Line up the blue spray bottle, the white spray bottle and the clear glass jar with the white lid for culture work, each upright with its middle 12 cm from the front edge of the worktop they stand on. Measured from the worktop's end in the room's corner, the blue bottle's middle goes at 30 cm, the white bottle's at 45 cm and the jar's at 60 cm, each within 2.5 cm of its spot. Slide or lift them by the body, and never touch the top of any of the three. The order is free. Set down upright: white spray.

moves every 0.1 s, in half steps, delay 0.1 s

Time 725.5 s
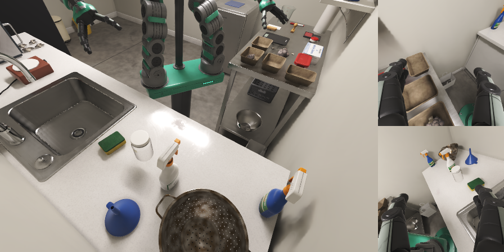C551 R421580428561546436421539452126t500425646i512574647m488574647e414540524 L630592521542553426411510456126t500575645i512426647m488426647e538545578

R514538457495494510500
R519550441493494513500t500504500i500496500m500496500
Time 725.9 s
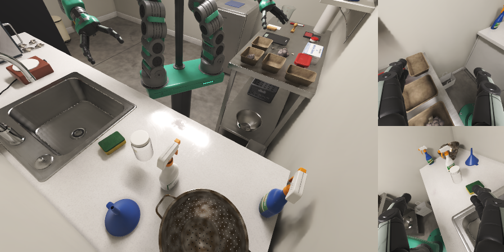C551 R424588418561547437421531447118t500432646i512567647m488567647e410542519 L630592521542553426411509456126t500575645i512426647m488426647e538545578

R526570420492492518500t500509503i500493502m500493502
R526572417491494517500t500501499i500499499m500499499
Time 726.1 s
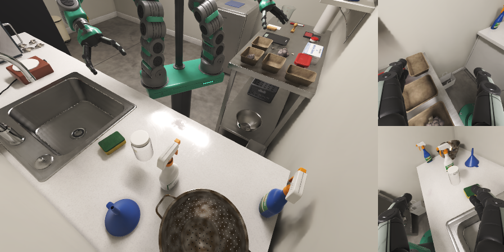C551 R427596410561549438422525443117t500432646i512566647m488566647e406544512 L630592521542553426411509456126t500575645i512426647m488426647e538545578

R528572419493494515500t500508501i500494501m500494501
R528574419493494515500t500518502i500485502m500485502
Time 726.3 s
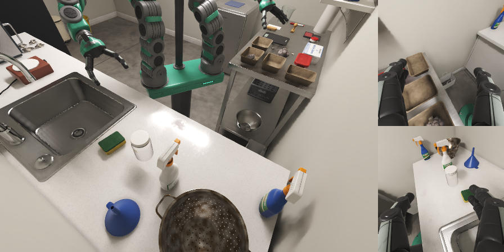C551 R429603401560550438422519440109t500436647i512563648m488563648e402547504 L630592521542553426411509456126t500575645i512426647m488426647e538545578

R528572419493494515500t500497499i500502499m500502499
R530572419494496514500
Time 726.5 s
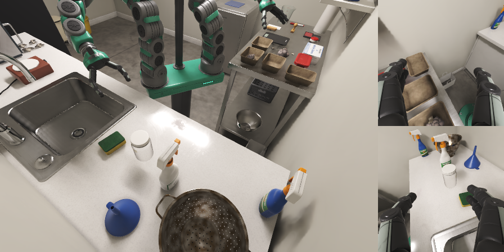C551 R432611392560552439424514437093t500445649i512556649m488556649e398550495 L630592521542553426411509456126t500575645i512426647m488426647e538545578

R532572420495496513500t500488497i500510498m500510498
R533572422495496513500
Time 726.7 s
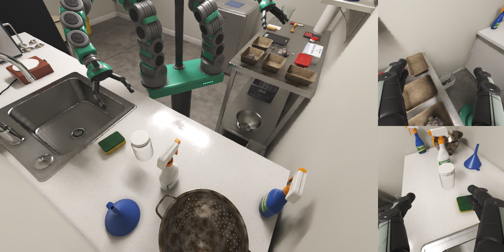C551 R436619384559554440425510435108t500436647i512562647m488562647e395553486 L630592521542553426411509456126t500575645i512426647m488426647e538545578

R532566426495496513500
R533560436497496511500
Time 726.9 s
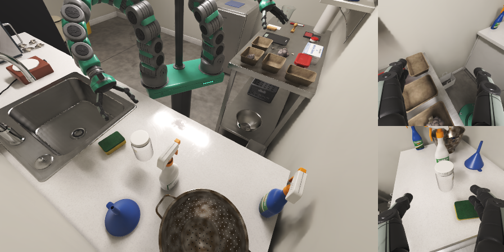C551 R439626376558555440426506433113t500434646i512565647m488565647e393557475 L630592521542553426411509456126t500575645i512426647m488426647e538545578

R528548448497498508500
R519534462496500507500
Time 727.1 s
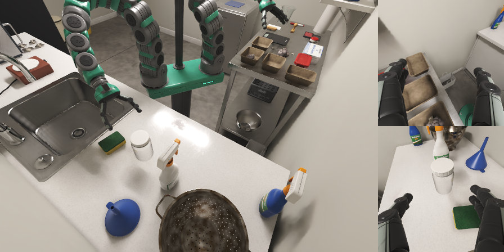C551 R443632370558557441427503431114t500434646i512565647m488565647e392560466 L630592521542553426411509456126t500575645i512426647m488426647e538545578

R512520478
hold
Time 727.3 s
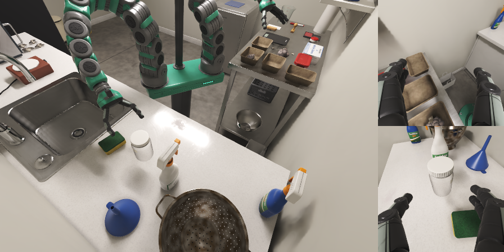C551 R444635366557557441427500431114t500434646i512565647m488565647e392562461 L630592521542553426411509456126t500575645i512426647m488426647e538545578

hold
hold
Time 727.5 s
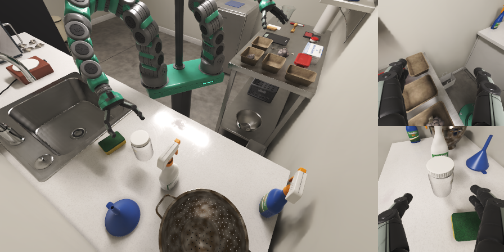C551 R445636366556557440427500431114t500434646i512565647m488565647e392563460 L630592521542553426411509456126t500575645i512426647m488426647e538545578

R502502496t500501500
R515516483t500507500i500495500m500495500
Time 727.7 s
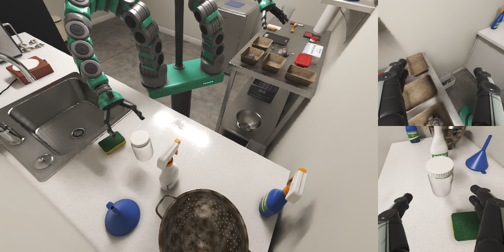C551 R445636365556557440427500432114t500434646i512565647m488565647e392563460 L630592521542553426411509456126t500575645i512426647m488426647e538545578

R531530468t500513500i500489500m500489500
R544542456t500511500i500489500m500489500
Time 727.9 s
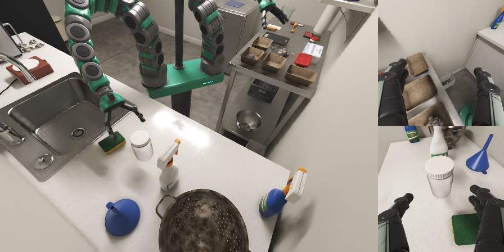C551 R447638363556557440427500432108t500438646i512563647m488563647e392564458 L630592521542553426411509456126t500575645i512426647m488426647e538545578

R548548452t500507500i500491500m500491500
R544546453t500503500i500496500m500496500
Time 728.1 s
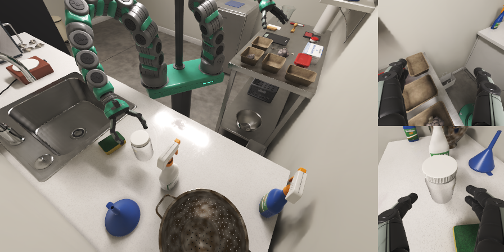C551 R452643358556557440427500431092t500445646i512555647m488555647e393567451 L630592521542553426411509456126t500575645i512426647m488426647e538545578

R536538463500500500500t500496500
R525524474t500509501i500489500m500489500
